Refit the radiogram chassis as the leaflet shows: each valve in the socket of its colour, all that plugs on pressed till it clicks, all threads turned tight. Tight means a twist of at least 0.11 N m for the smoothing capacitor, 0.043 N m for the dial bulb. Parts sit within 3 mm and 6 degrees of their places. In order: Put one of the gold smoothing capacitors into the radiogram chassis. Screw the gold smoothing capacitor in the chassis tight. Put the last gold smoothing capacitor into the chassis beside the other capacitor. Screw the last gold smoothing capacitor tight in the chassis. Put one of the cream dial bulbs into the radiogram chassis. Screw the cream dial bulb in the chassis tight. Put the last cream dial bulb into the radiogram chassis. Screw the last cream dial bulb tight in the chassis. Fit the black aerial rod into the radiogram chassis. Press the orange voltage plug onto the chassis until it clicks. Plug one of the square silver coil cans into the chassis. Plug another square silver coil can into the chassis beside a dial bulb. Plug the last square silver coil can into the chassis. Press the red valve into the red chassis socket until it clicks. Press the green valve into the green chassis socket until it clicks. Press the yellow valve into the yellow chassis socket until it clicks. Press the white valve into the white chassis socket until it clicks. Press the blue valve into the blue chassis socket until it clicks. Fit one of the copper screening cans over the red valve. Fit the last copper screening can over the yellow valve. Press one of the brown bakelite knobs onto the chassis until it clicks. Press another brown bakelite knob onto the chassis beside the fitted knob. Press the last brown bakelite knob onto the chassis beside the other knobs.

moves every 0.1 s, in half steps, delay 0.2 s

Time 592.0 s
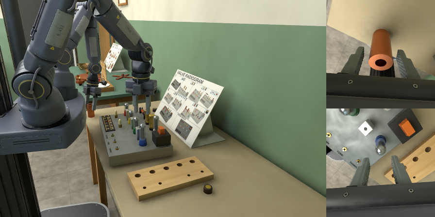C521 R484588464500600500596500470038e448477418 L401623569485597481577500437056e407489588

hold
hold
hold
L512472494500496500500
L530444486500490500500
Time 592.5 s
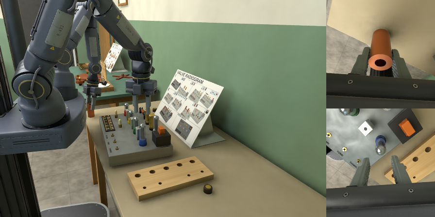C521 R484588464500600500596500470038e448477418 L401623569485597481577500437037e407489588

L562428470500480500500
L592430454500470500500
L610434448500464500500
L616432444500460500500e494474460
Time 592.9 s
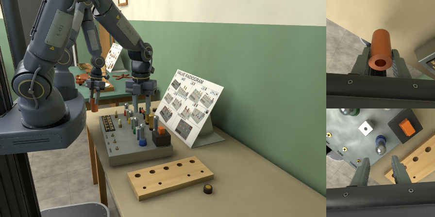C521 R484588464500600500596500470038e448477418 L410612565486597480583500445037e401480581

L616434444498460498500
L616434444498460498500
L616438446498460498500
L614450446500462500500
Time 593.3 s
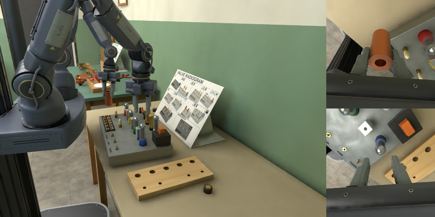C521 R484588464500600500596500470038e448477418 L434598554492597477595500470037e400474571

L588508458500470500500
L558562472500480498500
L528582488498490498500
L506570498
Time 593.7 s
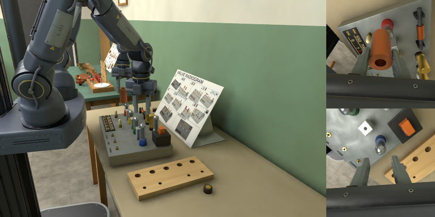C521 R484588464500600500596500470038e448477418 L456594544498597476600500494037e407474566

L498540502
hold
hold
hold
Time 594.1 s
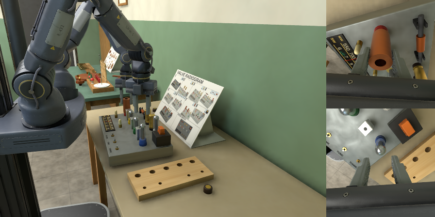C521 R485588464500600500596500470038e448477418 L458606543499597475600500496037e421481568

hold
L498500500
L498502500
L498504500
L498508500
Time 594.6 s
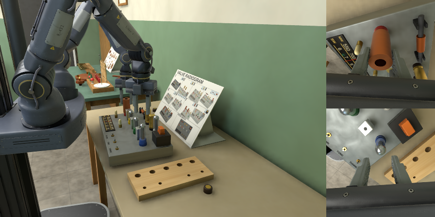C521 R484588464500600500596500470038e448477418 L458606543499597475600500496037e421481568

L498508502
hold
hold
L496500498
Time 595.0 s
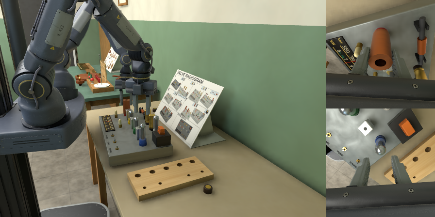C521 R484588464500600500596500470038e448477418 L458608543499597475600500496037e422482569

hold
L498500496
L500498496
L502498500
hold
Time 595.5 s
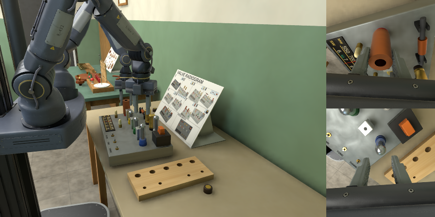C521 R484588464500600500596500470038e448477418 L457608543499597475600500496037e422482569

L498498502
L496502502
L496506500
L498508498
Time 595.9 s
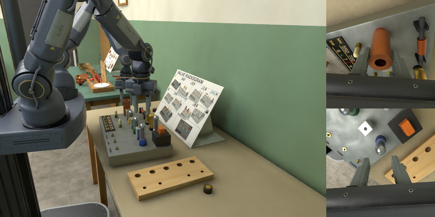C521 R484588464500600500596500470038e448477418 L458608543499597475600500496037e422483569

L498508498
L498510498
L498510500
L500506500
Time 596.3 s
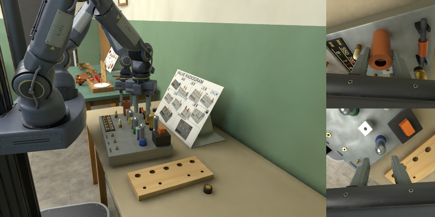C521 R484588464500600500596500470038e448477418 L458610543499597475600500496037e424484569

L498498500
hold
hold
hold
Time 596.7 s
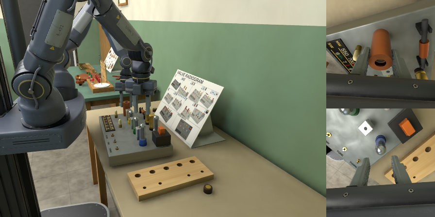C521 R484588464500600500596500470038e448477418 L457611543499597475600500496037e424484569

hold
hold
L500500500500500500513
hold
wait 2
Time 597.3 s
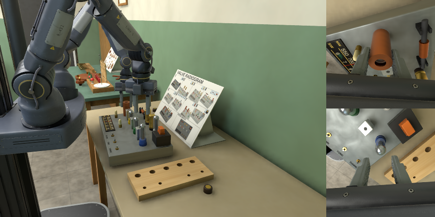C521 R484588464500600500596500470038e448477418 L458611543499597475600500496038e424484569

hold
hold
R498472500 L498466500
R498440500 L504436508502502500500
R498410498 L530436540508516498500
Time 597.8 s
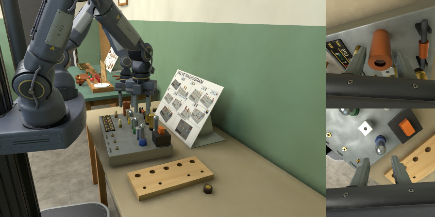C521 R484587464500600500596500470038e448477418 L458611543499597475600500496050e424484569

R498398498 L560458574516530498508
R500412500 L580486600520540498500
R500436500 L588504610520544496500
R498468500 L590514614520546492500
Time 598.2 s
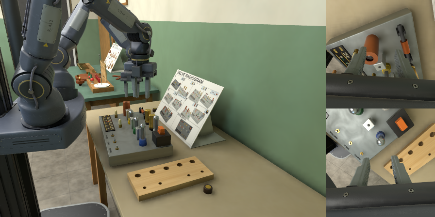C521 R484571464500600500595500470038e439472415 L464600551498598481599500485050e419480568

R498486500 L594514616522546490500
L592514612520546488500
L594514612520546488500
L596516614518546486500
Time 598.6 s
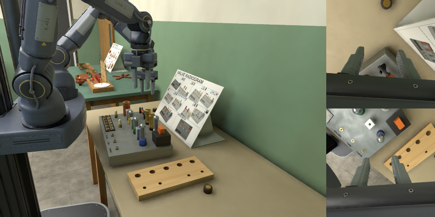C521 R484563464500600500596500470038e435470413 L483602575498600496589500454058e428488571

L596516610518546484500
L594520608516544482500
L592524604514542480500
L572522584510534484500
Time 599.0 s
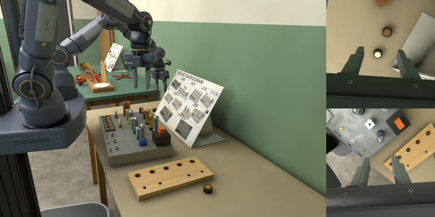C521 R485563464500600500596500470038e435470413 L506605601509599509566500425058e436502578

L548514556508524488500
L526506528504514492500
hold
hold
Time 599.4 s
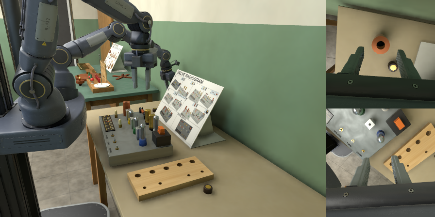C521 R485563465500600500596500470038e435470413 L519609616520597511549500413058e441518584

hold
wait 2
L500496498
hold
hold
